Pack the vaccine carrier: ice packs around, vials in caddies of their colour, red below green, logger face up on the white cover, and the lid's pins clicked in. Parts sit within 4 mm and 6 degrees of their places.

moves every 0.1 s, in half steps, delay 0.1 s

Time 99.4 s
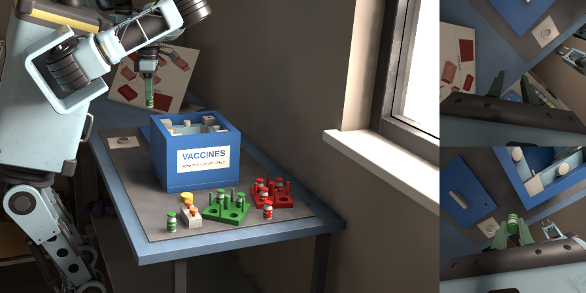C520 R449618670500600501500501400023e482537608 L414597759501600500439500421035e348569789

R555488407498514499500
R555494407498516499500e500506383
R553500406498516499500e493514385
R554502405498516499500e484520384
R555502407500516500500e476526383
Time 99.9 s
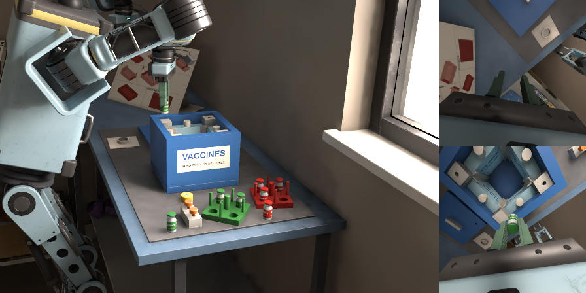C520 R464615644500600500486500401023e483539575 L414597759500600500439500421035e348569790

R555502407500516500500e469532387
R555502405498516499500e462536393
R554502405498516499500e458546400
R555502407498514499500e454548409
R555506405498514499500e449548418
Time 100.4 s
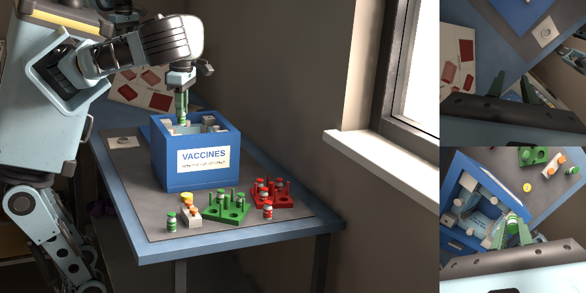C520 R479616618500600501471501404023e474549544 L414597759501600500439500421035e348569790

R555508405498516499500e448552426
R554514409500516500500e450556437
R553528411498516499500e455558448
R553542413498514499500
R547558423498512499500
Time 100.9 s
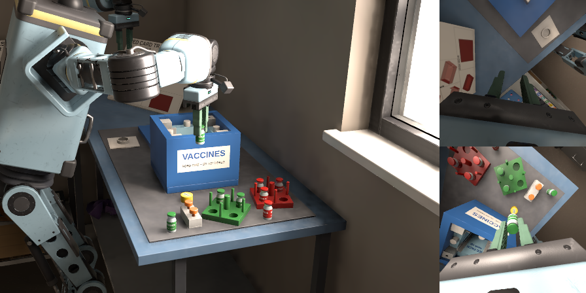C520 R493621593500600500457500410023e460564525 L414597759500600500439500421035e348569790

R540572436498512499500
R530588451498508499500
R520594467501506498500
R513584481
R505564491
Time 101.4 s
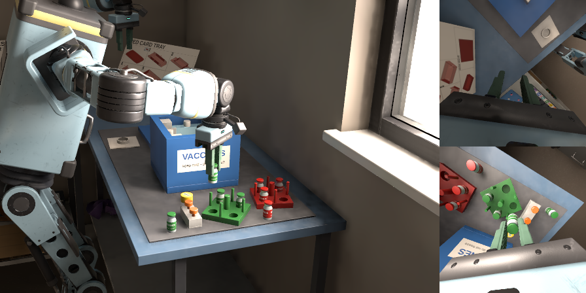C520 R501643579500600500450500413023e454574519 L414597759501600500439500421035e348569790

R501534498
R500512500
hold
hold
R500518500
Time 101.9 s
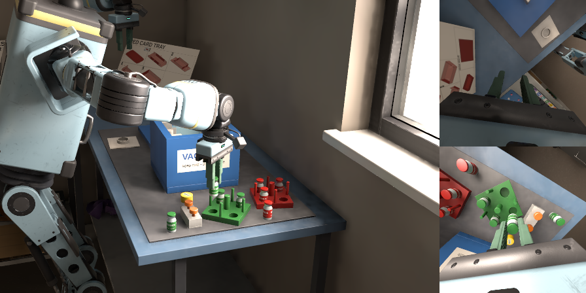C520 R502650578500600500450501413023e455575520 L414597759501600500439500421035e348569790

R500538500497500501500
R500548500
R502548501500500500500e513514511
R500540500
R500530500
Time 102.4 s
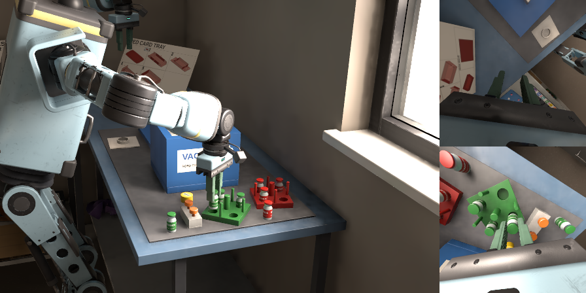C520 R502660578499600499450499413023e458576522 L414597759501600500439500421035e348569790

R500524500
R500520500
hold
R500502500
hold
hold
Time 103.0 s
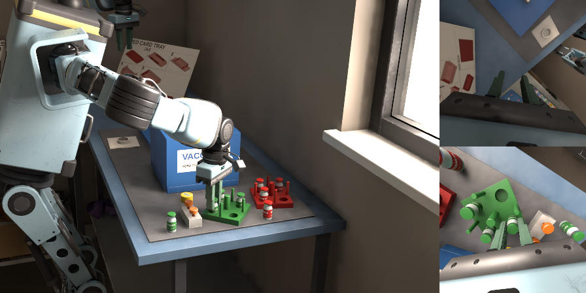C520 R502665578500600500450500413023e459577523 L414597759501600500439500421035e348569790

R500502500500500500511
hold
hold
R500500500
R500490500
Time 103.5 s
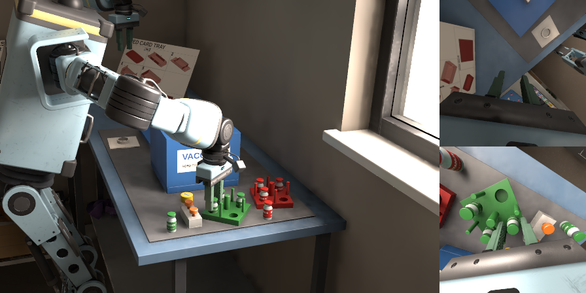C520 R502665578500600500450500413034e459578523 L414597759501600500439500421035e348569790

R500472500
R498458499
R493452495
R480450484500500500503
R455456465
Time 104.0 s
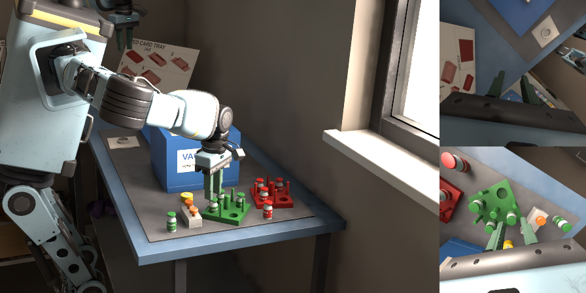C520 R501656577500600500450500413034e456577521 L414597759501600500439500421035e348569790

R437468450
R429482444
R427496444500500500505e395526466
R427510444e391528471
R440522455e412520483
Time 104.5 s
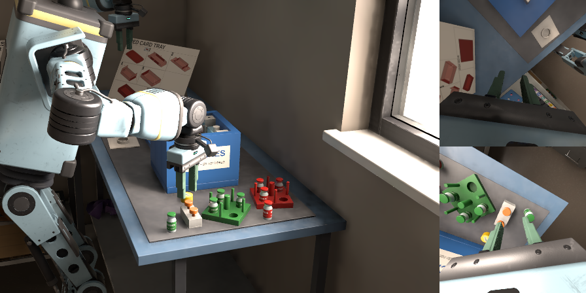C520 R483650563500600500450500413042e432581510 L414597759500600500439500421035e348569790

R463534472e451510493
R481532487
R495514496
R500502500
hold
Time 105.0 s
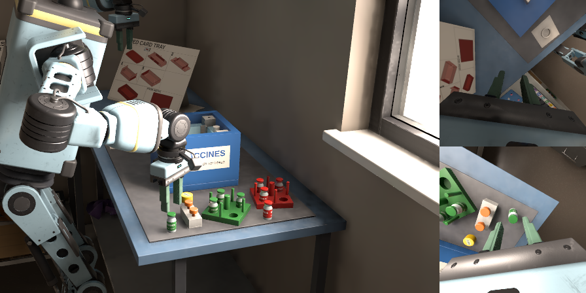C520 R476656558500600500450500413042e419584508 L414597759501600500439500421035e348569790

hold
R501522498
R501544498
R501548498
R500538500
R500520500
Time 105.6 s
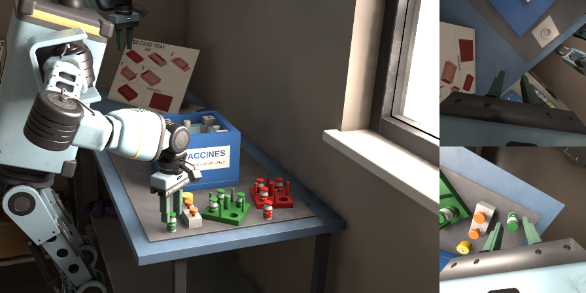C520 R476664557500600500450500413042e422583508 L414597759501600500439500421035e348569790

hold
hold
R500500500500500500475
hold
hold
hold
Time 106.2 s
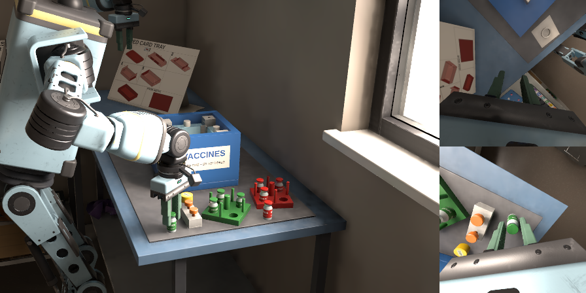C520 R476666557500600500450500413023e423583508 L414597759501600500439500421035e348569790

R500496500
R502476501
R506450502
R518432509500494500500
R537424515500488500500
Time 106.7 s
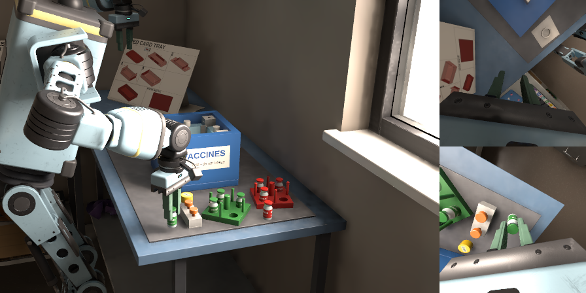C520 R476661558500600500450500413022e422583508 L414597759501600500439500421035e348569790

R561436524499482502500
R580458531499476502500
R589480536500472500500
R591494537501472498500
R591502537501472498500
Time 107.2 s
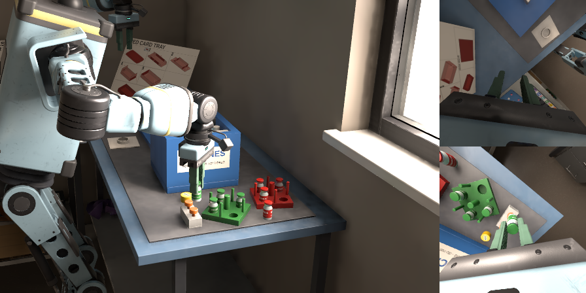C520 R494646564499600500467499406022e439579512 L414597759500600500439500421035e348569790

R587506536500474500500
R570512530500478500500e567484539
R548516520501484498500e543486528
R524512509
hold
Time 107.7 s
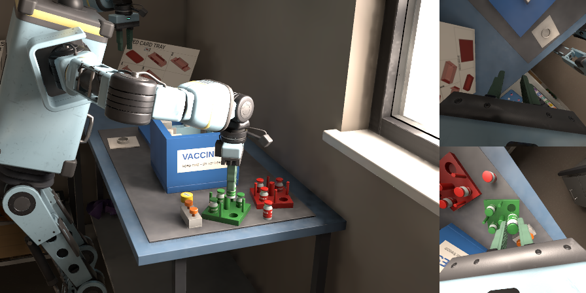C520 R514649573500600500489500401022e459575523 L414597759500600500439500421035e348569790

hold
hold
R501516498
R501536496
R501548496
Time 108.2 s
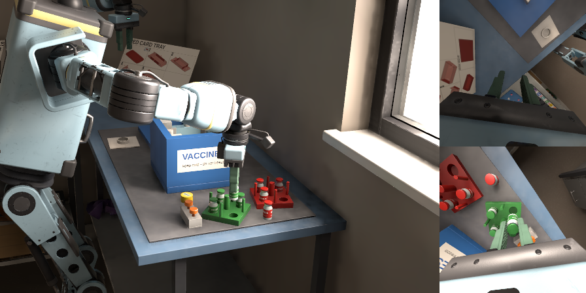C520 R515651573500600500489500401022e460575523 L414597759501600500439500421035e348569790

R501548498498500499500
R500542500
R500532500
R500524500
R500520500
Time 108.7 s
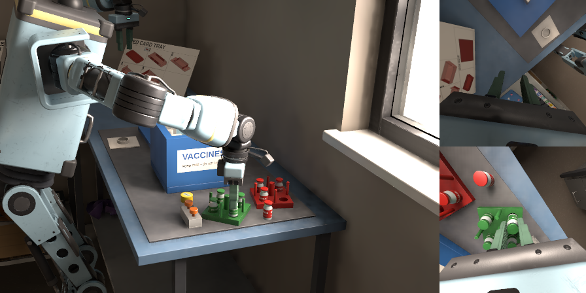C520 R515662573500600499489499401022e463577526 L414597759501600500439500421035e348569790

R500512500
R500504500
hold
hold
R500500500500500500512
hold
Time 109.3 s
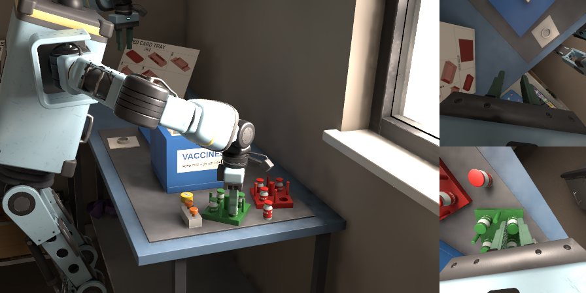C520 R515665573500600499490499401022e463578526 L414597759501600500439500421035e348569790

hold
hold
R500488500
R500470500
R502454501500502500500
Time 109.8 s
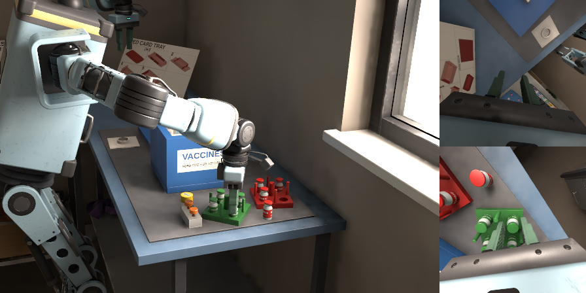C520 R515663573500600499489499401034e463578526 L414597759500600500439500421035e348569790

R508446501500508500500
R519450505500518500500
R527468508500530500500
R533484508500536500503
R535496508502536501500
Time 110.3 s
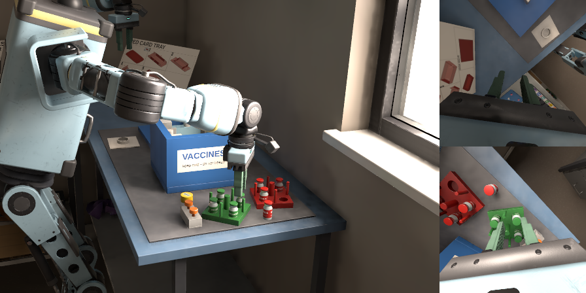C520 R520652574501600499473499404035e463575526 L414597759501600500439500421035e348569790

R535502508502536501500e527490525
R535504508500536500500
R535506508500538500500
R533512508500536500500
R535512508500536500504
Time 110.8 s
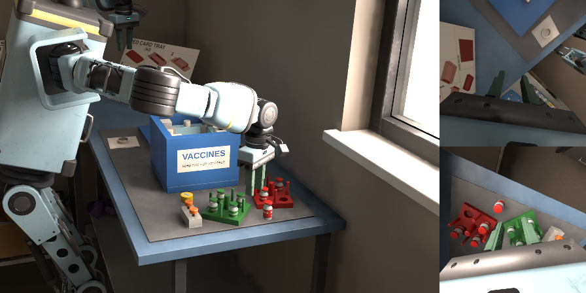C520 R530653576500600500441500419037e470574532 L414597759500600500439500421035e348569790

R535512508500536500500
R531510507501532498500
R523510506501526498500
R516506504500516500500
R508502503500506500500
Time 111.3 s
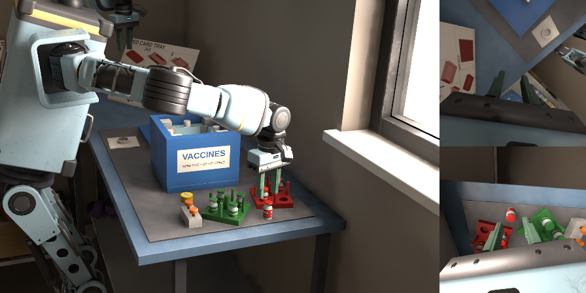C520 R538656578500600500420500440041e476575539 L414597759501600500439500421035e348569790

hold
hold
hold
R501514498
R501526496
R501536498
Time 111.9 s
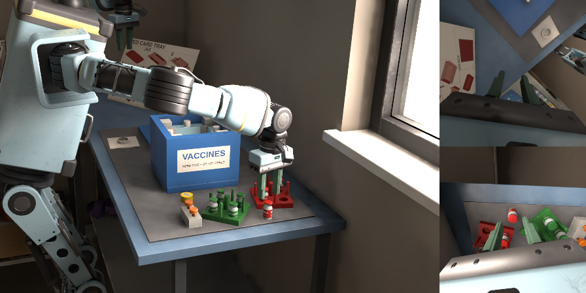C520 R538657578500600500419500441041e477576540 L414597759501600500439500421035e348569790

R502538501
R500534500
R500524500
hold
R500504500
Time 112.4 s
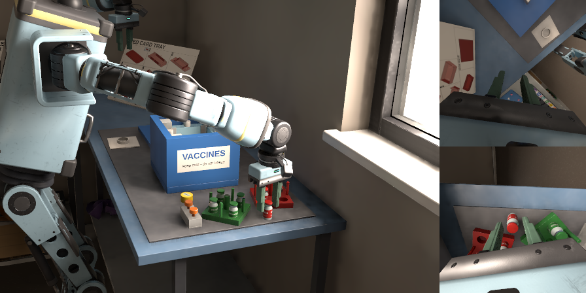C520 R538666578500600500419500441041e478580542 L414597759501600500439500421035e348569790

R500500500500500500476
hold
hold
hold
R500496500
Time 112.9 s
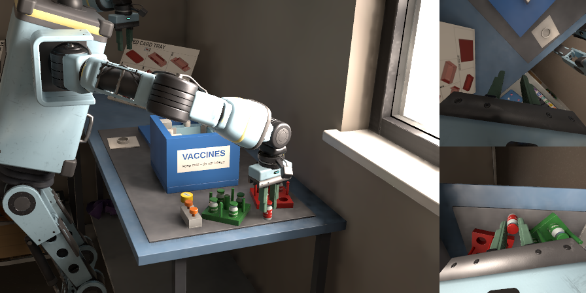C520 R538666578500600500419500441023e478580542 L414597759501600500439500421035e348569790

R500472500500502500500
R503444503500504500494e496472492
R510422514500514500500
R515418529500524500500
R522438538500532500500
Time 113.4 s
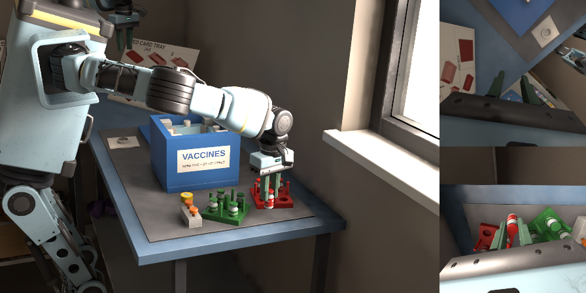C520 R539656579500600500416500445022e477575541 L414597759500600500439500421035e348569790

R526468541499536502500
R527486544499536502500
R529496544500536500500
R526504546501538498500
R525508543501536498500
